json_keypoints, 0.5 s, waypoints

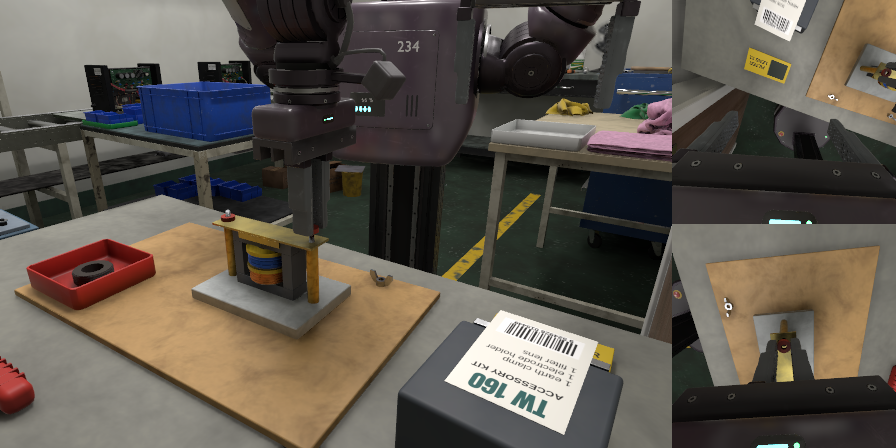R 510 11 121, 0 0 -100, 97 -22 0, 16. L 451 211 251, 0 0 -100, 0 -100 0, 110. Base. Camera 916 186 288, -88 -32 -36, -34 94 -1
{"right": {"points": [510.5, 11.8, 241.5, 492.9, 15.4, 121.5, 527.5, 7.5, 121.5]}, "left": {"points": [451.5, 211.2, 370.7, 451.1, 146.1, 250.8, 451.2, 276.1, 250.7]}, "base": [0.0, 0.0, 0.000]}

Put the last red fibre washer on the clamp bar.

{"right": {"points": [511.3, 11.4, 229.7, 501.2, 13.4, 109.7, 520.7, 9.1, 109.7]}, "left": {"points": [451.4, 211.2, 370.7, 451.1, 146.2, 250.6, 451.2, 276.2, 250.7]}, "base": [0.7, 0.0, 0.001]}
